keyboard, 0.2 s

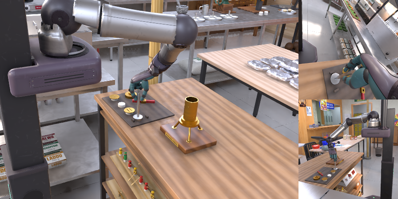R -17 628 1250, 0 100 0, -97 0 25, 11, tips 15 33 124, 24 59 126, 6 61 125, -10 40 66, -21 39 60. Base. Camera 750, 2 45 89, 100 -5 0

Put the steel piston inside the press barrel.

> x8 thumb 0 2 0 index 0 -3 -1 middle 0 -2 0
